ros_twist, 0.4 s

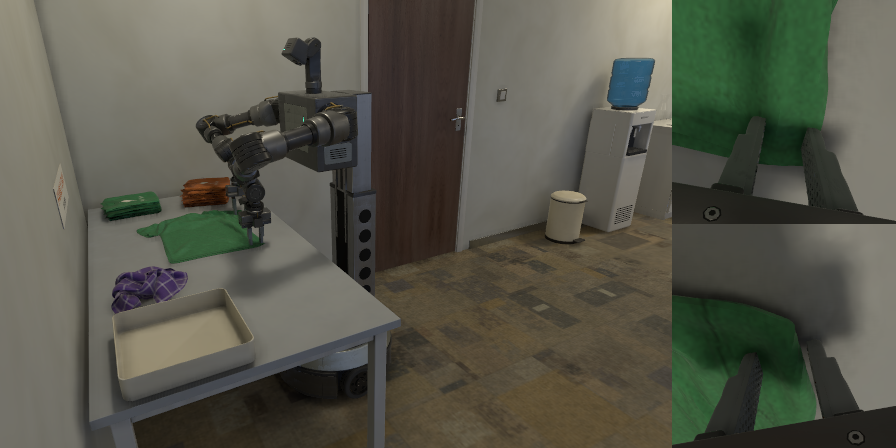R 321 -240 798, 7 11 -99, -100 3 -6, 36. L 371 112 797, 0 -14 -99, -100 3 0, 30. Base. Camera 835 1636 1454, -44 -82 -36, -88 48 -2

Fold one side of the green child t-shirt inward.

right_twist: {linear: {x: 0.000, y: 0.003, z: -0.011}, angular: {x: 0.00, y: 0.00, z: 0.00}}
right_gripper: {position: 0.036}
left_twist: {linear: {x: 0.000, y: 0.000, z: -0.010}, angular: {x: 0.00, y: 0.00, z: 0.00}}
left_gripper: {position: 0.030}
cmd_vel: {linear: {x: 0.000, y: 0.000}, angular: {z: 0.000}}
